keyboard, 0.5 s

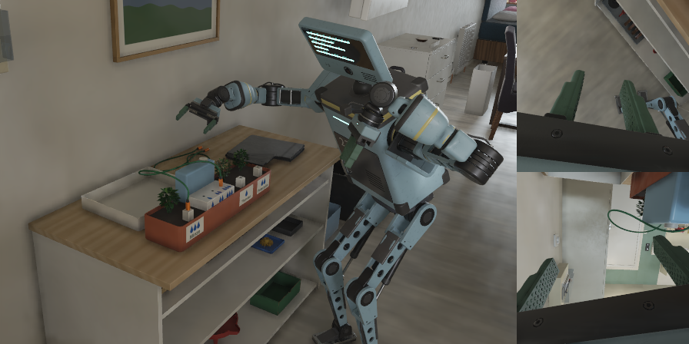R -215 663 1957, -41 29 -86, 90 28 -33, 110. L 280 566 1421, -37 93 -2, -8 -1 100, 43. Base. Camera 905, 2 40 92, 100 -5 0

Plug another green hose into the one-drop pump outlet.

R> d14 r4 s24 k1 q6 l2
